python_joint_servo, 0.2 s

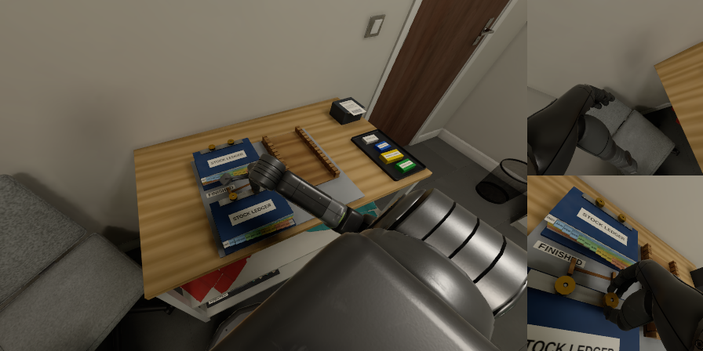R joints 5 31 -14 121 4 -90 50, 407 -292 83, 0 1 -100, 89 -45 0, 20, tips 15 30 124, 24 64 125, 6 65 125, -10 42 56, -22 42 51. L joints 86 34 -50 97 58 -106 47, 524 173 441, 0 0 -100, -100 0 0, 96, tips 15 12 123, 21 -106 124, 4 -106 125, -13 -107 122, -28 -104 102. Torso joints 375. Base. Head -38 50. Camera 53 -48 663, 50 -40 -77, -62 -79 0
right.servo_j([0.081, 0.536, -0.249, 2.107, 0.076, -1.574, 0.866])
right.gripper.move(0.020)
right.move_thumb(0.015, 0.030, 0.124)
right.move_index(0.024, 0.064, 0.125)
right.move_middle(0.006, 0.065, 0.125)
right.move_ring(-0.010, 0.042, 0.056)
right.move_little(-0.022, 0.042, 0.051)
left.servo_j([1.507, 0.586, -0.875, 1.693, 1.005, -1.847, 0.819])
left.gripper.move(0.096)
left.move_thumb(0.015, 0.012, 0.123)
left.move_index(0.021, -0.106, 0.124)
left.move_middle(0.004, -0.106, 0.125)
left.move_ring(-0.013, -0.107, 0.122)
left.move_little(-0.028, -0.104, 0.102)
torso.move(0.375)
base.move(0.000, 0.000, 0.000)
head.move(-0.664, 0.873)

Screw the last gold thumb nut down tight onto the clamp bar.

right.servo_j([0.175, 0.343, -0.286, 2.023, -0.237, -1.862, 1.134])
right.gripper.move(0.005)
right.move_thumb(0.017, 0.045, 0.120)
right.move_index(0.023, 0.057, 0.123)
right.move_middle(0.006, 0.057, 0.122)
